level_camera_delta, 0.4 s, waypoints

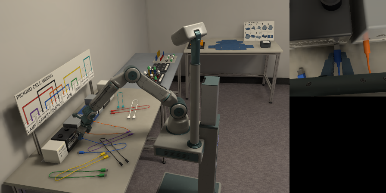R -497 932 1365, -44 89 12, 25 -1 97, 15. Base. Camera 980, -3 44 90, 100 8 0

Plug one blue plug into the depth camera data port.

R486500504500500501485 B500500500
